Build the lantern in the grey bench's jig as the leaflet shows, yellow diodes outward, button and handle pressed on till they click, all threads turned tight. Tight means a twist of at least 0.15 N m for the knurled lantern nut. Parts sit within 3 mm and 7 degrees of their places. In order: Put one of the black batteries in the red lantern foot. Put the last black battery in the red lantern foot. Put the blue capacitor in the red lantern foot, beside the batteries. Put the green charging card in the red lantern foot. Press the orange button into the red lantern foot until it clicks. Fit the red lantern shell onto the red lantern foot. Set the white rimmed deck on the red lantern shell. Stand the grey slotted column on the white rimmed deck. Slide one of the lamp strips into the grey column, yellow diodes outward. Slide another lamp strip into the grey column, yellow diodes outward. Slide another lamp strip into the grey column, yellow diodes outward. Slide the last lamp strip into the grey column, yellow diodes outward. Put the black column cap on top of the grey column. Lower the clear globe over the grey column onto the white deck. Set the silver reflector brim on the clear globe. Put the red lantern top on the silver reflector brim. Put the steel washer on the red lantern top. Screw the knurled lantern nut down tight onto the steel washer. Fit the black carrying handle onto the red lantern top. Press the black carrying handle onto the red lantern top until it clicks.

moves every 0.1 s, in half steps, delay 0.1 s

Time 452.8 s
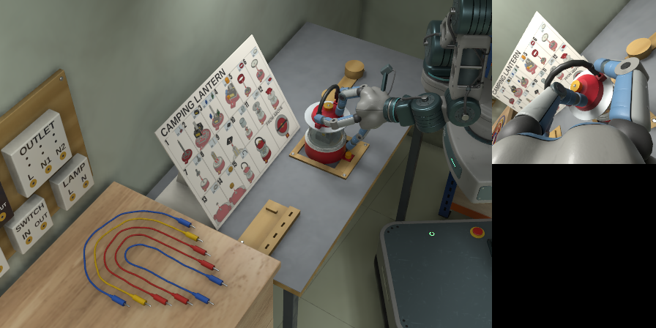C547 R547800584423536552529593479085t500520636i559500658m500625637r440500658e616719565

R498504500
hold
R500504500
R500506500i494500499r507500499
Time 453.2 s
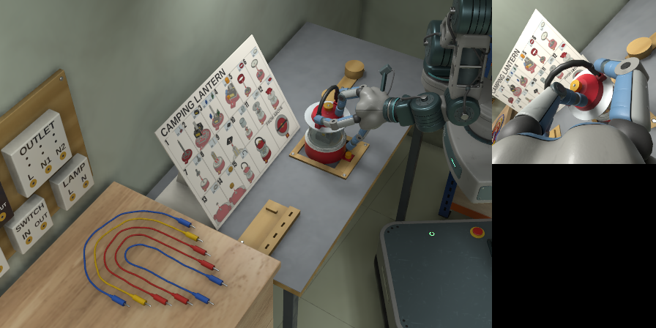C547 R547801584423537551530593479085t500520636i559500658m500625637r440500658e616718565

R500508500t500500499i491500499r511500499
R498508500i488500499r513500499
Ri485500499r515500499
hold
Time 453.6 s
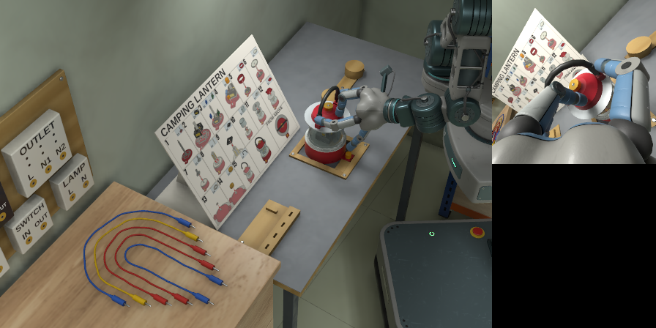C547 R547801584423537551530593478086t500519636i560500658m500625637r441500658e616719565

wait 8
R498502502
R498498502
R498496502
R498496502i493500500r506500500
